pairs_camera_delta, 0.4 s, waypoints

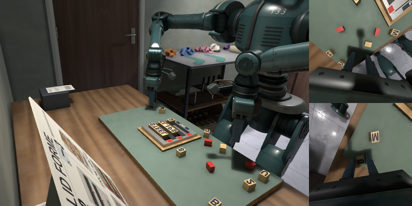R -7 -7 987, -4 92 39, -23 37 -90, 32. L 236 90 633, -3 92 38, 33 -35 88, 32. Base. Camera 423, 4 -92 -39

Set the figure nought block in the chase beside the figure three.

R: position x=+0 y=+0 z=+0 grip=-18 | L: rotation rx=-0.1 ry=+0.1 rz=-0.1
